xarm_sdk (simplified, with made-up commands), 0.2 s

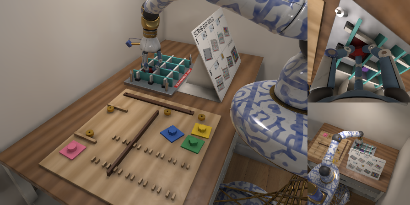R 632 -140 62, 3 3 -100, 3 -100 -3, 21, tips 0 -20 146, 16 9 146, -16 8 146. Base. Camera 170 639 522, 40 -70 -59, -87 -48 -2
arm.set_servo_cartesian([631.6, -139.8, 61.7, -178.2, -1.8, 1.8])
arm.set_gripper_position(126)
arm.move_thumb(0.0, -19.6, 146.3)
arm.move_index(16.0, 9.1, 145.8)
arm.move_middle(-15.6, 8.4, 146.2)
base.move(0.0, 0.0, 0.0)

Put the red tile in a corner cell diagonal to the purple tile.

arm.set_servo_cartesian([631.7, -139.7, 57.1, -178.2, -1.8, 1.9])
arm.set_gripper_position(37)
arm.move_thumb(0.0, -9.2, 141.8)
arm.move_index(5.4, 2.0, 140.0)
arm.move_middle(-5.0, 0.0, 140.2)
